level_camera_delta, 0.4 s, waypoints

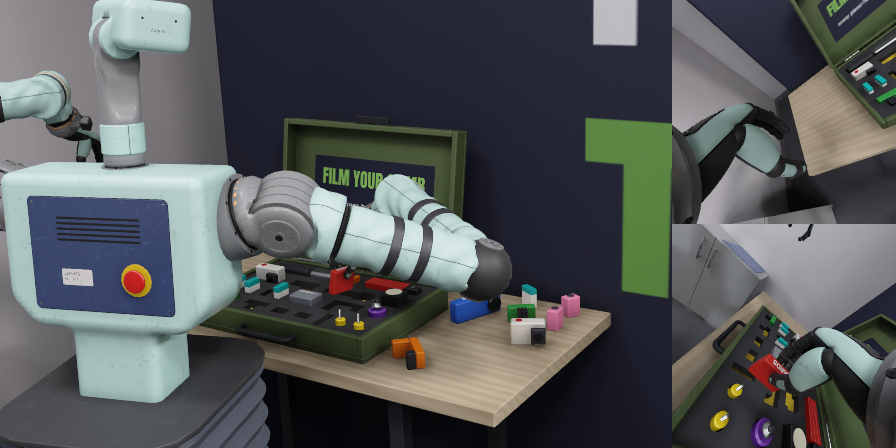R -30 638 1830, -19 98 11, -69 -21 69, 9, tips 12 28 104, 17 49 105, 3 50 105. L -502 469 1993, 0 100 0, -33 0 -94, 44, tips 13 -11 105, 18 -68 106, 3 -68 106. Base. Camera 780, -2 29 96, 100 6 0

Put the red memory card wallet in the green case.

R465541510501482503491t500512496i500491497m500495498 L500500500500500500501t500500500i500500500m500500500 B500500500
